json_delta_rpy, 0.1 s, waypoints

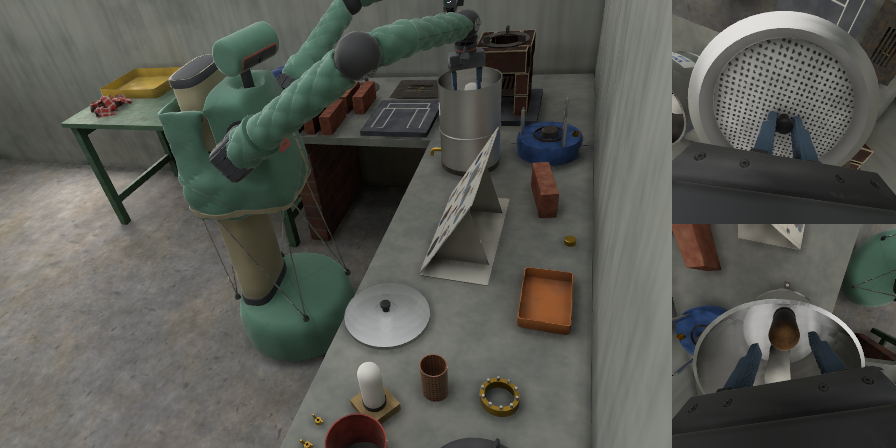R 762 176 314, 0 0 -100, -97 -26 0, 66. L 686 518 415, 0 0 -100, 0 100 0, 21. Camera 884 -1464 1002, -31 75 -58, 95 27 -17

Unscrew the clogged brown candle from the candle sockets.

{"right": {"position": {"x": 0.0, "y": -0.4, "z": -47.0}, "rotation": {"roll": -0.1, "pitch": 0.0, "yaw": 0.0}}, "left": {"position": {"x": 0.5, "y": 1.4, "z": -0.2}, "rotation": {"roll": -0.2, "pitch": 0.0, "yaw": 0.0}, "grip": 0.00}}
